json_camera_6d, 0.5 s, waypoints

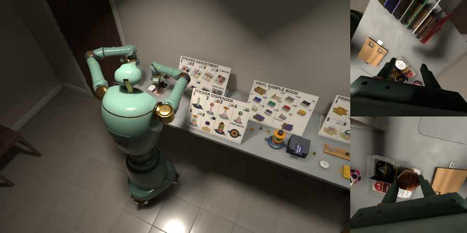R -140 -251 1978, 7 62 78, -13 78 -61, 51. L -321 -371 1933, 6 60 79, -2 -79 61, 66. Base. Camera 1455, -7 -62 -78
{"right": {"position": [-0.140, -0.251, 1.978], "rotation": [0.989, 0.065, -0.135, -0.135, 0.783, -0.607], "gripper": 0.051}, "left": {"position": [-0.321, -0.371, 1.933], "rotation": [-0.998, 0.053, 0.030, -0.024, -0.795, 0.607], "gripper": 0.066}, "base": [0.000, 0.000, 0.000]}

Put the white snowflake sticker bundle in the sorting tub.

{"right": {"position": [-0.144, -0.248, 1.988], "rotation": [0.989, 0.064, -0.132, -0.131, 0.786, -0.604], "gripper": 0.042}, "left": {"position": [-0.321, -0.371, 1.934], "rotation": [-0.998, 0.055, 0.035, -0.023, -0.799, 0.601], "gripper": 0.066}, "base": [0.000, 0.000, 0.000]}
